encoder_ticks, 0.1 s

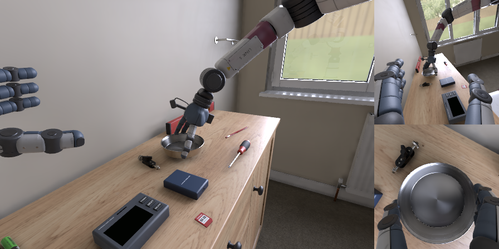R joints 90 47 51 84 94 26 -89, 599 -297 35, 34 24 -91, 58 -81 0, 126, tips 0 -81 141, 23 79 143, 0 81 142, -23 77 144. L joints 96 34 42 72 32 -73 -59, 549 102 261, -14 -99 -7, -94 15 -29, 126, tips 0 76 145, 23 -74 147, 0 -74 147, -23 -74 147. Torso joints 287. Camera 261 209 326, 50 -79 -34, -85 -53 -2
3067,2577,2626,3004,3113,2341,1038,126,0,-81,141,23,79,143,0,81,142,-23,77,144,3137,2440,2521,2864,2414,1214,1382,126,0,76,145,23,-74,147,0,-74,147,-23,-74,147,287

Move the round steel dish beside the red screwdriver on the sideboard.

3085,2585,2623,3021,3107,2351,1048,126,0,-51,150,23,64,148,0,61,149,-23,64,148,3138,2441,2521,2866,2414,1215,1381,126,0,76,145,23,-74,147,0,-74,147,-23,-74,147,287
